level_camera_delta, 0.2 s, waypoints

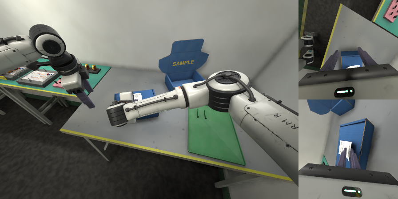R -75 452 395, 8 65 75, 12 74 -66, 14. L -266 360 348, -3 98 17, -33 -17 93, 80. Base. Head 0 47. Camera 562, 0 73 68, 100 0 0

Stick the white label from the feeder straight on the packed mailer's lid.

R500500500500500500504 L500500500 B500500500 E503500
